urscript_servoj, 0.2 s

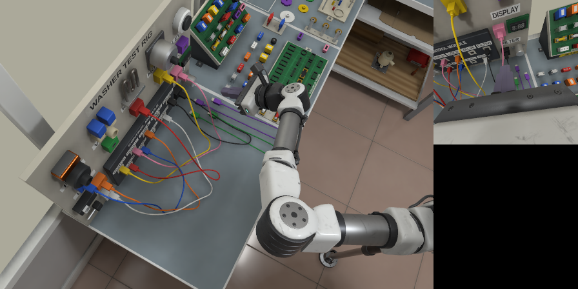R joints -51 99 105 119 -33 -72 81, 839 3 214, 79 20 -58, 24 -97 0, 0. Torso joints 683. Camera 544 465 1095, 21 -34 -92, -72 -69 9
servoj([-0.8954, 1.7349, 1.8385, 2.0703, -0.5800, -1.2539, 1.4070])
rq_move(255)
set_torso([0.683])

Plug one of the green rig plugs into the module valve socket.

servoj([-0.8813, 1.6754, 1.9063, 2.1179, -0.4835, -1.3068, 1.3386])
